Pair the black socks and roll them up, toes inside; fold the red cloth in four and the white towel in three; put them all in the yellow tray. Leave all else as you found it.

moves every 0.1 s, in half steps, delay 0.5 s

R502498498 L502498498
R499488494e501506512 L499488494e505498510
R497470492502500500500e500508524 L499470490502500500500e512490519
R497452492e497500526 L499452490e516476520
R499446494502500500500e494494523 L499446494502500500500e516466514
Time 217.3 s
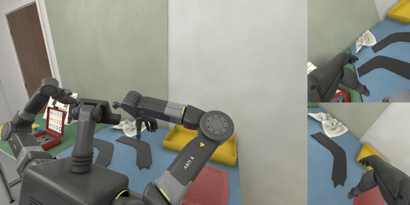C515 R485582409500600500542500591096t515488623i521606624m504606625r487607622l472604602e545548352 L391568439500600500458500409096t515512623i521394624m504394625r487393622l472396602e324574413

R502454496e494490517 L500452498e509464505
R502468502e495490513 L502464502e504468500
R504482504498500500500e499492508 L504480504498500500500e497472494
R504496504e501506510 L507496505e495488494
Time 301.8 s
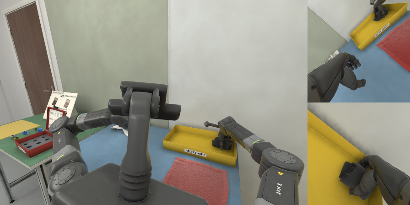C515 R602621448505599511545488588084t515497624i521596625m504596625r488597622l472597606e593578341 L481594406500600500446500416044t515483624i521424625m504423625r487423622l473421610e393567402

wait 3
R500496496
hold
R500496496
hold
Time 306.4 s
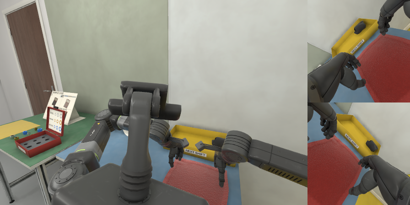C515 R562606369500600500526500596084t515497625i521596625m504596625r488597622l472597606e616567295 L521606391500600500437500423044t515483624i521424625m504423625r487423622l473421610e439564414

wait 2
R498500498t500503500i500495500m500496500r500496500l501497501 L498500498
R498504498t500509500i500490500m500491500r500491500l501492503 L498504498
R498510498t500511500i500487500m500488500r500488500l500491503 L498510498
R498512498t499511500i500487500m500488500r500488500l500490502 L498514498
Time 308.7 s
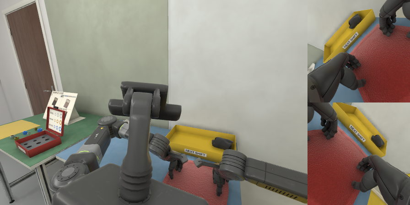C515 R561623369500600500527500596043t515518625i521576625m504576625r488577622l472579609e617574295 L521623390500600500436500423044t515483624i521424625m504423625r487423622l473421610e439573416

R498504498t500505500i500495500m500496500r500495500l500496500 L498504500t500495500i501505500m500505500r500505500l500503500
Rm500496500r500495500 Li500505500r500505500
R500504498t500504500i500496500m500496500r500495500l500496500 Lt500495500i500505500m500504500r500505500l500503500
Rt500505500i500496500m500496500r500495500l500496500 L498504498t500495500i500505500m500504500r500505500l500503500
Ri500496500m500496500r500495500l500496500 Lt501495500i500505500m500504500r500505500l500503500
Rt500505500i500496500m500496501r500495500l500495500 Lt501495500i500505500m500504500r500505500l500504500
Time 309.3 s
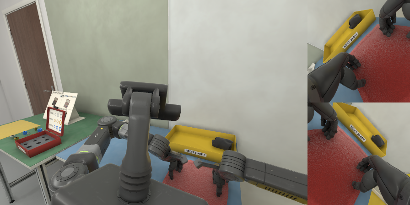C515 R561623369500600500527500596043t515518624i521576625m504576625r488576622l472579609e617574295 L521623390500600501436501423044t515483624i521424625m504424625r487424622l473421610e439573416

Rt500505500i500495500m500496501r500495500l500495500 Lt501495500i500505500m500504500r500505500l500504500
Rt500506500i500495500m500496500r500495500l500495500 Lt500494500i500505500m500504501r500505500l500504500
Rt500506500i500495500m500495500r500495500l500494500 Lt500494500i500505500m500504501r500506500l500505500
Rt501506500i500495500m500495500r500495500l500494500 Lt500494500i500506500m500505500r500506500l500505500
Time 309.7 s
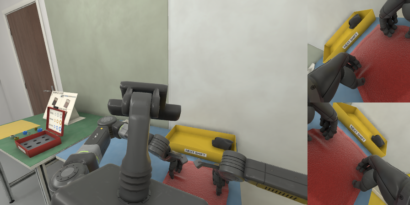C515 R561623369500600501527499596033t515522625i521570625m504570625r488568622l472573609e617574295 L521623390500600500436500423033t514478625i521431625m504430625r487432622l472426610e439573416

Rt501506500i500495500m500495500r500495500l501494500 Lt500494500i500506500m500506500r500506500l500506500
R500504498t501506500i500495500m500495500r500495500l501494500 Lt500494500i500506500m500505500r500506500l500506500
Rt500506500i500494500m500495500r500495500l500494500 Lt500493500i500507500m500505500r500506500l500506500
Rt500507500i500494500m500495500r500494500l500494500 Lt501493499i500507499m500506499r500506500l500506500
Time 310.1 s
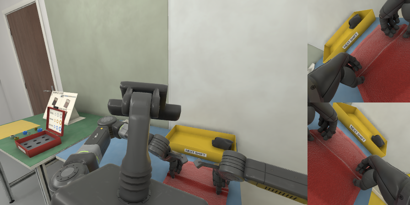C515 R561623369500600501527499596023t514527625i521565625m504565625r488562622l472567610e617574295 L521623390500600500436500423023t515473625i521436626m504435625r487438622l472431610e439573416

Rt500508499i500493499m500495500r500494500l500494500 Lt501492499i500508499m500506499r500506500l500506500
Rt500503499i500493499m500494500r500494500l500494500 Lt500496499i500507499m500506500l500506500
Ri500493499m500496499l500495499 Li500507499m500501500l500506499
R500504498i500495499m500499499 Lt500490497i499505498m500503498r500501499l501506499
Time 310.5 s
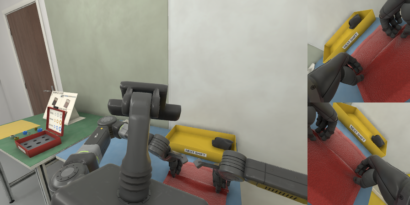C515 R561623369500600501527499596012t515533625i521560626m504559625r488555622l473558610e617574295 L521623390500600500436501423011t514468625i521442626m504441626r487446622l472438610e439573416

Ri500494499 Lt501484496i499507498m500504498
R500504496t500510498i499497499m500497499 L496504498t502479494i499509497m500505498
Rt501515496i499495498m500495499 Lt501480493i499510496
Rt501520494i498493497m500494498 Lm500506498
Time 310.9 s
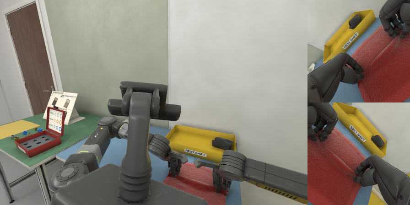C515 R561623369500600501527499596005t515534626i521553626m504555626r487549622l472551610e617574295 L521623390501600500436501423005t515466626i521447626m504444626r487452622l472446610e439573416

R500506498i499492497m500494498 Lt501480493
Li499511496
Ri499491497m501494498
Rt502519494 L496506500
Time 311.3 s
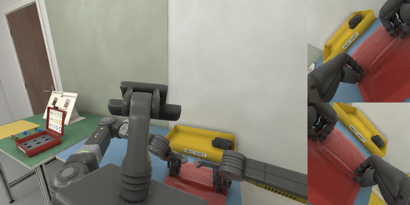C515 R561623369500600501527499596005t515534625i522551626m504556626r488547622l472549609e617574296 L521623390500600500436500423003t516464626i521448626m504444626r487453621l473451609e439573416

R500504498
Rm500494498
Rt502520493i500491496
hold
hold
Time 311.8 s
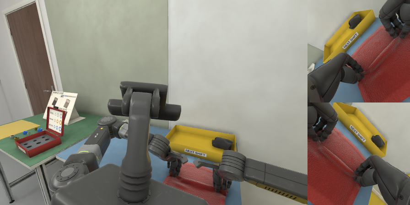C515 R561623369500600501527499596003t515535625i521551626m503555626r488547622l472549609e617574296 L521623390500600500436500423002t516464625i521448626m504445626r487453621l473451609e439573416

hold
R500506498
L498504498
hold
R500504498
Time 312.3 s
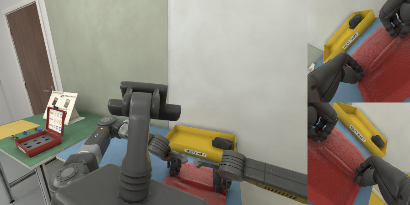C515 R561623369500600501527499596003t515535625i522551626m504554626r488547622l472549609e617574296 L521623390500600500436501423002t516464625i522448626m504445626r487453621l473451609e439573416

L496506498
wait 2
R499492492t501517495i498492497 L493492495t500483494i499509496m500504498
R497476488498500500500t501515495m501495498 L491476491498500502500t500485495i499508497
R492448481496500500500t501514496i499493498 L488450483498500502500t500486496m501503499
R487424473496500500500t501513496 L485426475498500502500t500487497i499508498
R485414469496500500500t501512497i499494498m500495498 L483414472496500502500t500488497e499444490
R485412469496500500500 L481410470496500502500
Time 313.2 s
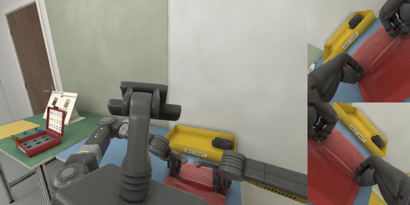C515 R561623369500600501527499596003t515535625i522551626m504554626r488547622l472549609e617574296 L521623390500600500436501423002t516464625i522448626m504445626r487453621l473451609e439573416

R485412471494502501500 L481412472496500504500m500504498
R485416473e487450493 L483418476
R490434481496500502500 L488436481496500502500
R493460489496500500500 L491460489m500503499
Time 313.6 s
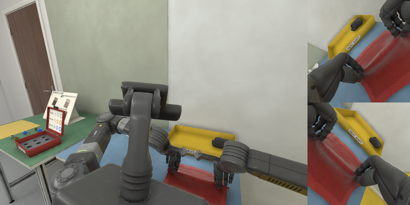C515 R559611365500600498527502596003t515535625i521551626m504555626r488547622l472549609e617570294 L519611386499600499436498423002t516464626i522447626m504445626r487453621l473451609e440568415

R500500502494500501500 L498500502496500504500
R508532515494500501500t501512497 L506534517496500504500
R517558530490500503500 L515560533493500507500
R522570542488500503500 L521570544491500507500
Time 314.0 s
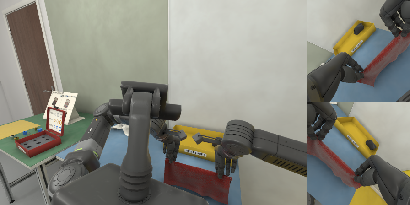C515 R557594359499600496528504596003t514535626i521551626m504554626r488547622l472549609e615560293 L516593381497600497436496423002t516464626i522448626m504446626r487453621l473451609e439556412

R528572553488500503500i500494498m500495498 L526572554491500507500
R530568561488500503500 L528570561491500507500
R535564567488500503500 L533566567491500509500
R537560569488500503500m501495498e494524539 L533560571491500509500e511536507
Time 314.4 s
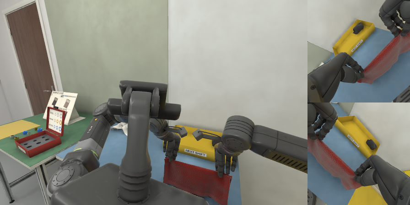C515 R557595360498600492527508596003t514535626i521551626m504554626r488547622l472549609e614559294 L516595381495600494436492424002t516464626i522448626m504446626r487453621l473451609e440555412

R537552569490500501500e492518541 L535552571493500507500
R535544567492500501500e490516541 L533544569494500505500
R527530551494502501500 L526530554496500504500
R520518534 L516520539
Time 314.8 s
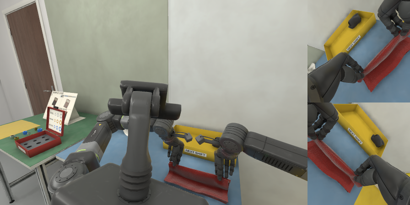C515 R563609371495598483527518595002t515535626i521551626m503554626r488547622l472549609e615566300 L522609393489598486437482425002t516465626i522448626m504446626r487453621l473451609e440566415

R510508517 L508510519
hold
L496502502
hold
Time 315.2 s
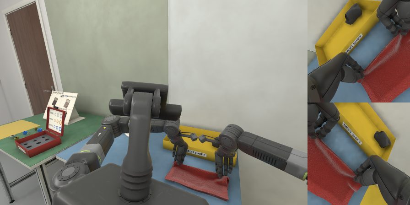C515 R570619385492597475526526593002t515534626i521551626m504553626r488547622l472549609e613570308 L530619406484597480438474426002t516465626i522448626m504446626r487453621l473451609e444572415

R500500500
R502500502t501506497i500502500m500502499r499507501l498507502 L498502502t499495498i499499500m500497500r499493501l498493502
R502498504t500493499i500515502m500512500r499519501l498518502 L498500504t499508499i499486501m500487500r499482502l497482502
R503498508502500500500t500484498i500523500m500517499r500527500l500524501 L501500508502500498500t499516499i499477500m500484500r499477501l500473500
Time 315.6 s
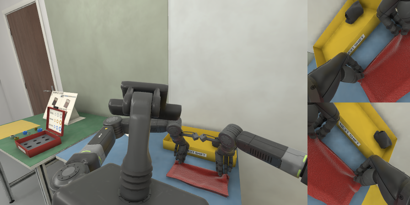C515 R572621388492596475527526593002t515534626i521550626m504553626r488547622l472549609e612571311 L532621410483596480438474426002t516465626i522448626m504446626r487453621l473451609e446574415

R503498510504498498500t500482499i500523499m500518499l502520499 L503500510504500498500t499518499m500482499r500479499
R503498512506498497500t500489499i500515498m500512499r501511499 L505498510504500496500t500511499i500487498r501488499
R503494512506500499500t500496500i500507499m500506500r500504499l501506499 L505494510504500496500i500495499r501494499l501496499
R503482510510500497500 L503482512507500493500
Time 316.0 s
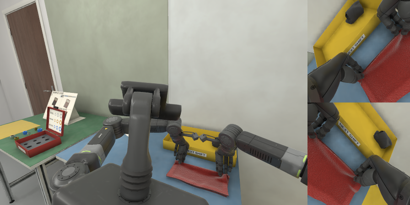C515 R572621388492596475527526593004t515534625i521551626m504555626r487551623l471553610e612572311 L532621410483597480438474426005t516465626i522448626m504444626r487449622l471447610e446574415

R503468508516498496500 L499468508513500491500
R492454505520490496500 L486450501517500486500
R482448498522480496500 L469438495517502486500
R467456493518466496500 L449440491513502489500
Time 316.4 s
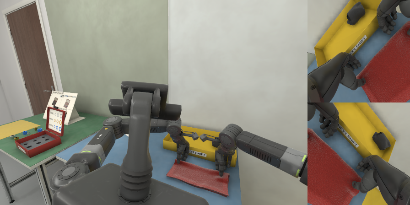C515 R574621391494597477526523594043t515518624i521576626m504575625r487576622l472576610e612572311 L533621412485597482437477426042t515482624i521425625m504424625r487425622l472423609e446574415

R455472489510456499500 L432452487507502493500e431478495
R450482487506450501500 L424460486504502496500
R448484487504448502500 L422462484502502498500
R448486487504448502500e500500502 L422462482502502498500
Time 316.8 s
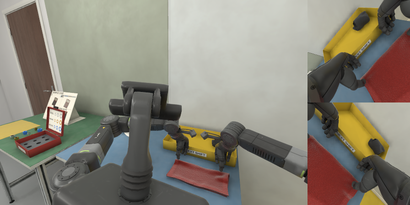C515 R573614393497599488522512597044t515517624i521577626m504576625r487577622l472578609e613571309 L532613414493599491436489424044t515483624i521424625m504423625r487423621l473421609e443572416

R448486487504446502500 L424462482504502498500
R452488487504446502500 L426464484
R459490488504448502500 L433468489502502500500
R469498489502448502500 L439476498500498500500
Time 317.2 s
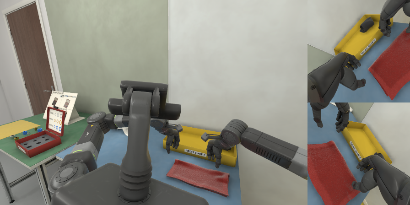C515 R565608391500600496490504599044t515517624i521577626m504576625r487577622l472578609e614571306 L518604412498600497435496425044t515483624i521424625m504423625r487423621l473421609e429567415

R479502492500448502500 L448486503500496500500
R485506495500448500500 L455492509500494500500
R489508495500448500500 L459494510500494500500
R491510495500448500500 L461494510500494500500
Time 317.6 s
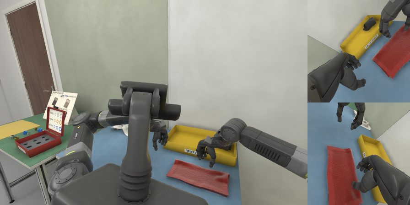C515 R554606389500600499453501588044t515517624i521577626m504576625r487577622l472578609e614571307 L502596409500600499434499425044t515483624i521424625m504423625r487423621l473421609e413566411

R491508495500452500500e491512525 L463496510500494500500e466500481
R494506497502464500500 L473496507500494502500
R496502496500476500500 L482496504
R498500496500488500500 L492496501
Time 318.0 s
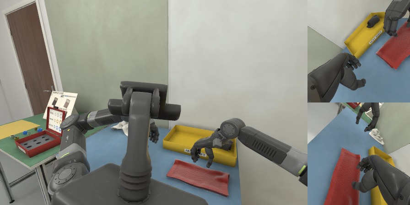C515 R550607388500600499424500565044t515517624i521577626m504576625r487577622l472578609e613575311 L492594410500600500436500423044t515483624i521424625m504423625r487423621l473421609e402567407

hold
hold
hold
hold
